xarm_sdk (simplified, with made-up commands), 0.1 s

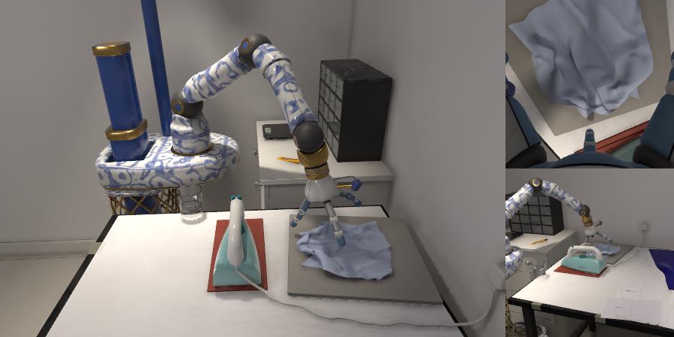R 483 -435 70, 25 -16 -96, -83 -55 -12, 142, tips 0 -109 127, 96 55 128, -92 53 133. Camera 286 -1172 618, 0 90 -45, 100 -1 -4
arm.set_servo_cartesian([483.4, -434.5, 70.0, -172.7, -15.4, -58.5])
arm.set_gripper_position(850)
arm.move_thumb(0.0, -109.3, 127.3)
arm.move_index(95.8, 55.0, 128.4)
arm.move_middle(-92.1, 53.2, 132.9)

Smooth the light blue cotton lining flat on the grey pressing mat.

arm.set_servo_cartesian([461.3, -420.3, 77.0, -169.4, -19.1, -66.1])
arm.move_index(96.7, 55.4, 127.6)
arm.move_middle(-95.5, 54.8, 128.1)
